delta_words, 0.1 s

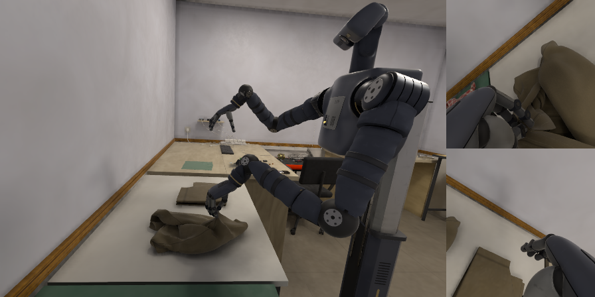R 3 117 1068, 0 100 0, -99 0 11, 96, tips 15 -12 123, 21 106 124, 4 106 125, -13 107 122, -28 104 102. L 0 390 717, 0 100 1, 100 0 8, 0, tips 15 -50 120, 29 -52 125, 3 -56 126, -13 -49 122, -28 -51 109. Base. Camera 532, 1 20 98, 100 -6 0

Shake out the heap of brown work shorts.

R right 0 L right 6 up 25 near 13 tipaway 0t504477487i491515493m501511494r500500500l500501500
